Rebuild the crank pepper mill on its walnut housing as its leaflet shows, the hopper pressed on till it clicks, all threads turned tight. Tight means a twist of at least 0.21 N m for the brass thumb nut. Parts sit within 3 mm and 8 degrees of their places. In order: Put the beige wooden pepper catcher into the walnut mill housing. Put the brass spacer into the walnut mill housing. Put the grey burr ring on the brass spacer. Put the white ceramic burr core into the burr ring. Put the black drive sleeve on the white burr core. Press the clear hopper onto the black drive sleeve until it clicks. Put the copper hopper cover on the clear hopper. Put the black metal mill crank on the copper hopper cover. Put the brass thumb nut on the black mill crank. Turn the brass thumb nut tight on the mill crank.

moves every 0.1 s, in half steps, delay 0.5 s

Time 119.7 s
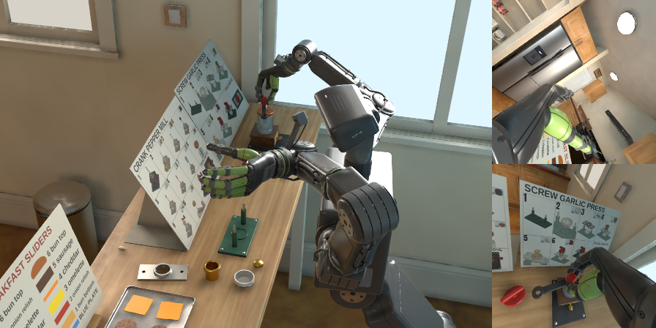C533 R518769756480596481428499569014t515532624i524562626m506560625r490542556l478541551e600757712 L482686533401484504502509600096t515512623i521394624m504394625r487393622l472396602e554683489

R502500537
R500498517
R497496503
hold
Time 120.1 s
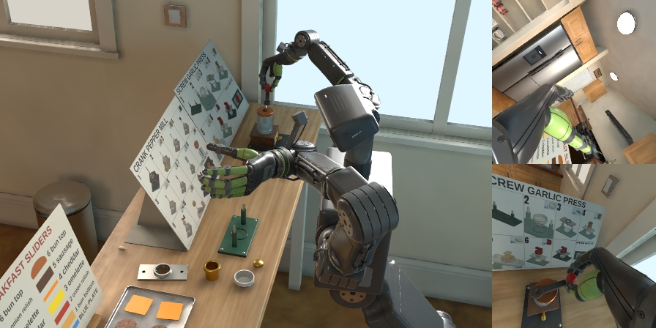C533 R522769780480596481431499572014t515532624i524561626m506560625r490543556l478542551e587752716 L482686533401484504502509600096t515512623i521394624m504394625r487393622l472396602e554683489

hold
hold
hold
R496498496
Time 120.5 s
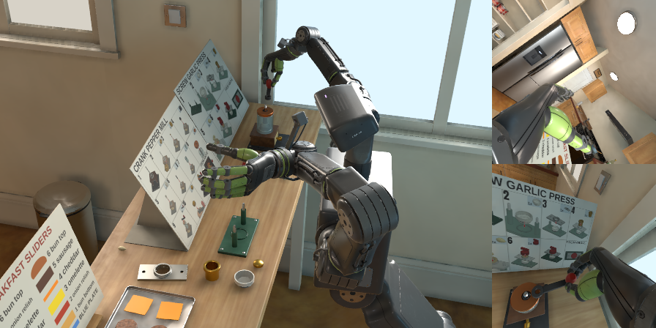C533 R523770787479596482431499573014t515532624i524561626m506560625r490543556l478542551e583750717 L482686533401484504502509600096t515512623i521394624m504394625r487393622l472396602e554683489

R496498493
R497498494
hold
hold
R493500490499498499500
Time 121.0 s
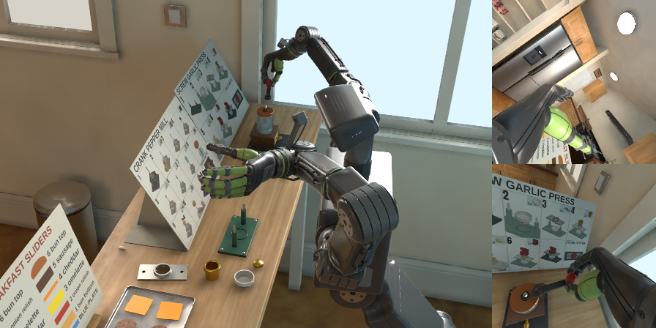C533 R523770787480596482432499573014t515532624i524561626m506560625r490543556l478542551e583750717 L482686533401484504502509600096t515512623i521394624m504394625r487393622l472396602e554683489

R488502481499494499500
R488504479499492499500
R489504480500492500500
R492504486
R495504491
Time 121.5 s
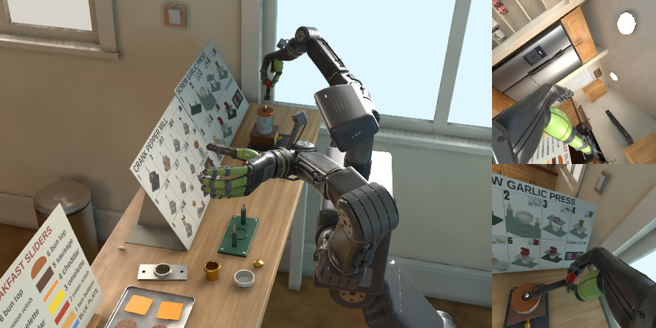C533 R522770786480596482431499573014t515532624i524561626m506560625r490543556l478542551e583750717 L482686533401484504502509600096t515512623i521394624m504394625r487393622l472396602e554683489

R497504494
R497504497
R500502497
R502500496
